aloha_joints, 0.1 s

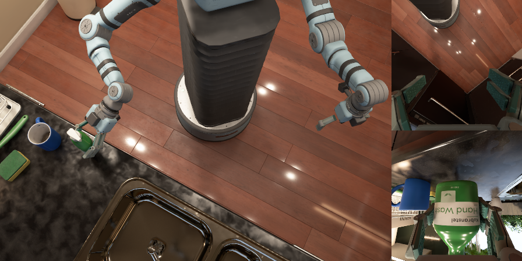R joints -8 61 105 1 -78 83, 378 -618 95, 39 -77 -50, 89 45 0, 75. L joints 68 0 46 0 -114 0, 552 211 125, 0 0 -100, 0 100 0, 120. Torso joints 401. Camera 778 -322 1141, -31 8 -95, 28 96 -1
[1.186, 0.000, 0.798, 0.000, -1.985, 0.000, 1.00, -0.132, 1.070, 1.832, 0.019, -1.360, 1.456, 0.63, 0.401]

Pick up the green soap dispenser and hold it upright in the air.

[1.188, 0.001, 0.793, 0.000, -1.981, 0.000, 1.00, -0.097, 1.087, 1.949, 0.074, -1.361, 1.354, 0.55, 0.401]
